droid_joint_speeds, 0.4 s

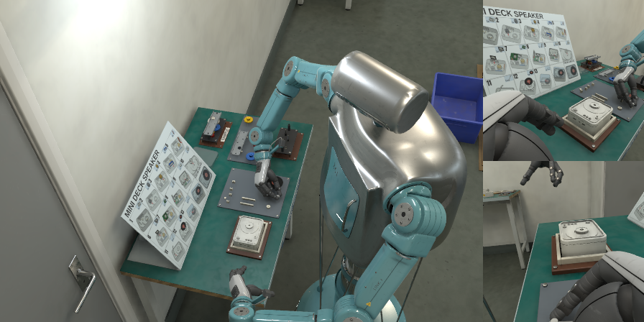R joints 12 65 -65 80 153 -45 -75, 222 -290 823, -42 57 -71, 80 60 0, 0, tips 15 36 124, 17 55 126, 6 43 69. L joints 37 22 -37 66 94 -82 -28, 398 85 938, -64 -37 -67, -50 86 0, 96, tips 15 12 123, 21 -106 124, 4 -106 125. Torso joints 428. Base. Camera 556 856 2367, -12 -65 -75, -97 25 -6

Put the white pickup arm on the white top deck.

[0.00, 0.05, 0.01, 0.08, 0.00, 0.03, 0.03, 1.00, 0.000, 0.000, 0.000, 0.000, 0.000, 0.000, 0.000, 0.000, -0.008, 0.00, 0.00, 0.00, 0.00, 0.00, 0.00, 0.00, 0.00, 0.000, 0.000, 0.000, 0.000, 0.000, 0.000, 0.000, 0.000, 0.000, 0.000, 0.000, 0.000, 0.000]
